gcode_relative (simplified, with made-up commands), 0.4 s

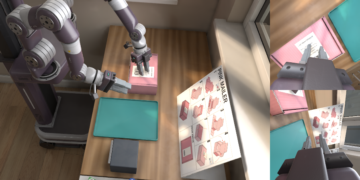R 434 -250 904, 91 -2 -41, 41 0 91, 30. L 513 -73 830, 21 -21 -96, -72 -70 -1, 30. Base. Camera 472 -904 1766, 0 60 -80, 100 5 4

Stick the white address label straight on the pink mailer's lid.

T1 G91 G1 X0.7 Y-4.7 Z1.4 A0.1 B0.2 C-0.2 S30.3
T2 G91 G1 X-31.8 Y0.5 Z11.1 A0.2 B0.1 C0.0 S29.6
